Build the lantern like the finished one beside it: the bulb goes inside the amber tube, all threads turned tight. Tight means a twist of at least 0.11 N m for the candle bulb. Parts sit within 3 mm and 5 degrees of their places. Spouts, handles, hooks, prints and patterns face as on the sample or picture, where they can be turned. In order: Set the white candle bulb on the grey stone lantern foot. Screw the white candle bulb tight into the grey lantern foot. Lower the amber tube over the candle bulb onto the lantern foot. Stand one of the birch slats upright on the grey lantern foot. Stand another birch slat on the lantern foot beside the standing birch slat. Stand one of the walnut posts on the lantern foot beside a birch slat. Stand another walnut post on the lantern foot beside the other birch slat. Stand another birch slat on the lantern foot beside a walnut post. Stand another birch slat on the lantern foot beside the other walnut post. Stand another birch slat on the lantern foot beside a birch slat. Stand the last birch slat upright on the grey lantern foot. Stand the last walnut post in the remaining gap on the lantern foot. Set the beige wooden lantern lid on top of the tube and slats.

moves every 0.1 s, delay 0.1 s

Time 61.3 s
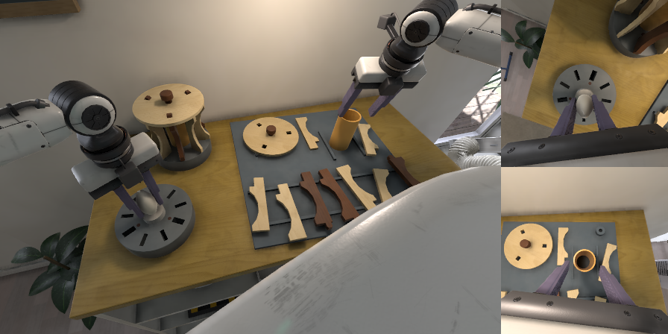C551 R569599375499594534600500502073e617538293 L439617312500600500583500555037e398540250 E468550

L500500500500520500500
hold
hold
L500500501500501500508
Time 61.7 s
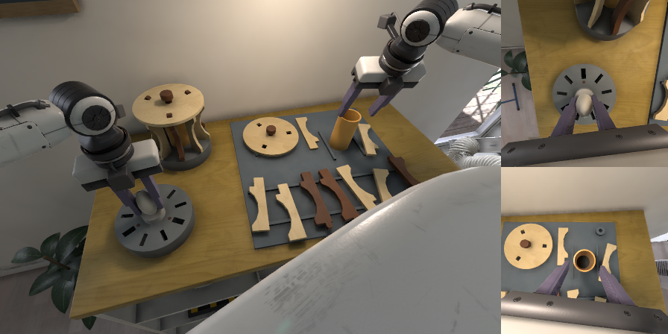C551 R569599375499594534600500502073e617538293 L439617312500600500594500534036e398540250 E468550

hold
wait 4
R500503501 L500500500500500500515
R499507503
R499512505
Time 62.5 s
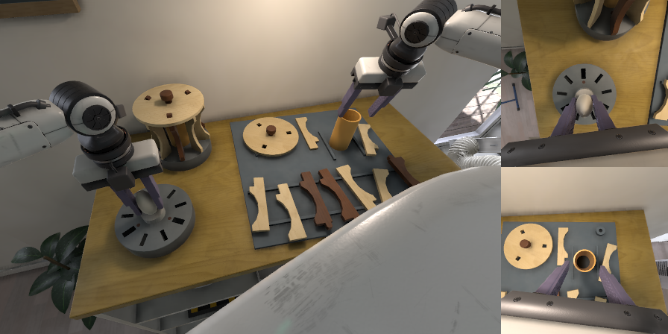C551 R569600375499594534600500502073e617538294 L439617312500600500594500534036e398540250 E468550

R500517507500499500500
R500523508
R500525509500500500500
R500523509
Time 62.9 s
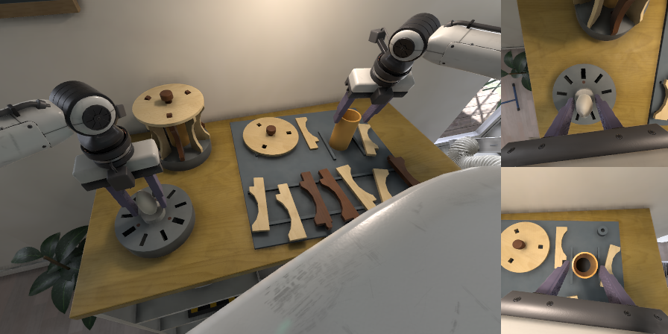C551 R569609379499594534600500503073e615538297 L439617312500600500594500534051e398540250 E468550

R500520507
R499514505
R500508503
R500503501
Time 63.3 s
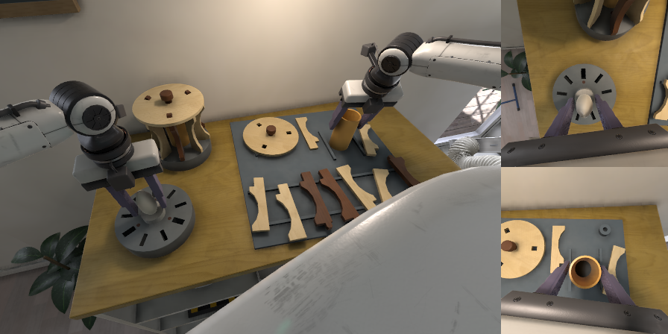C551 R569616381499594534600500503073e613538299 L439617312500600500594500534051e398540250 E468550

hold
hold
R500500500500500500497
hold
hold
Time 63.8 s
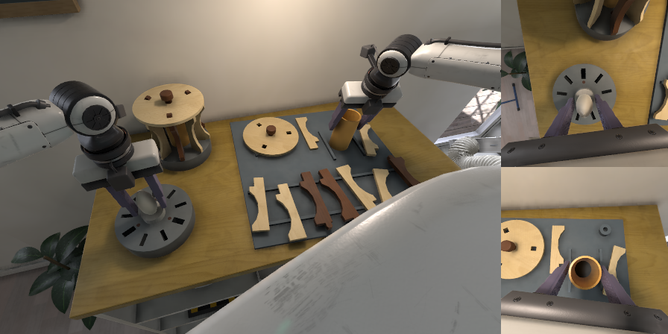C551 R569616381499594534600500503071e613538299 L439617312500600500594500534051e398540250 E468550

R500500500500500500497
hold
R500500500500500500497
hold
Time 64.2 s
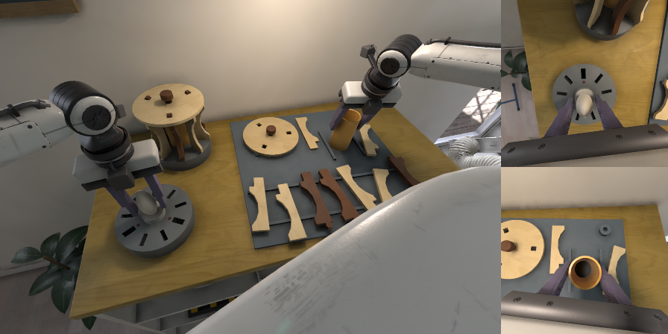C551 R569616381499594534600500503064e613538299 L439617312500600500594500534051e398540250 E468550

R500500500500500500497
hold
R500500500500500500497
hold
hold
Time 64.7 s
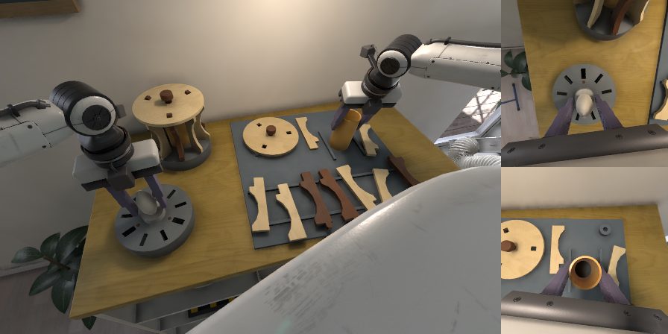C551 R569616381499594534600500503060e613538299 L439617312500600500594500534051e398540250 E468550

R500499500 L500499500
R500494500 L500494500
R499487500 L500487500
R495478497 L500476500e498486500
R488472494e501498499 L500468500e499480499
